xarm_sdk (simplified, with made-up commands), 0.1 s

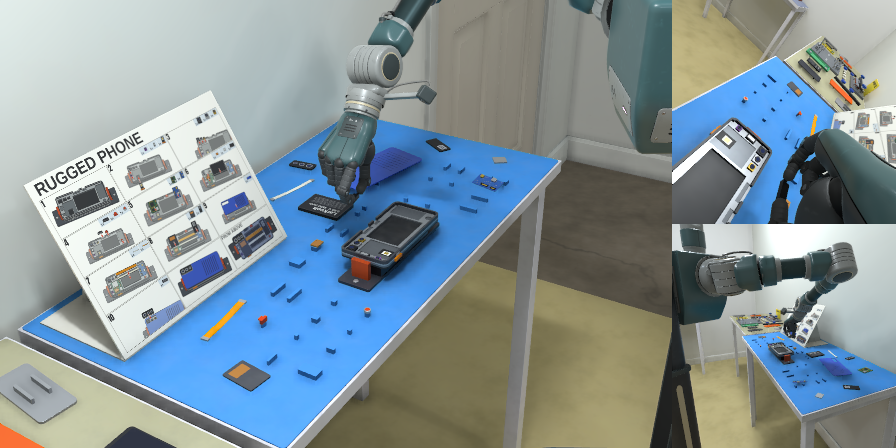R 489 -84 91, 3 3 -100, 40 92 4, 11, tips 18 29 106, 18 64 108, 6 45 63, -10 43 56, -22 42 51. Base. Camera 423 1212 799, 7 -86 -50, -100 -6 -3
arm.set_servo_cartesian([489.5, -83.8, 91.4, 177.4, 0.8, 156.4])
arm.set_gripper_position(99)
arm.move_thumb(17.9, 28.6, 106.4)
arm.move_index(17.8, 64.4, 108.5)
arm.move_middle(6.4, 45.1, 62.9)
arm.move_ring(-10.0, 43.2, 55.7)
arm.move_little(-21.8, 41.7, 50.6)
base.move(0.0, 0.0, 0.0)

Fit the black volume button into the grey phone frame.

arm.set_servo_cartesian([474.0, -77.0, 78.8, 177.9, 0.2, 149.4])
arm.set_gripper_position(0)
arm.move_thumb(18.4, 33.0, 104.3)
arm.move_index(18.8, 58.1, 105.9)
arm.move_middle(6.4, 44.3, 62.6)
arm.move_ring(-10.1, 43.5, 55.5)
arm.move_little(-21.4, 41.7, 50.6)
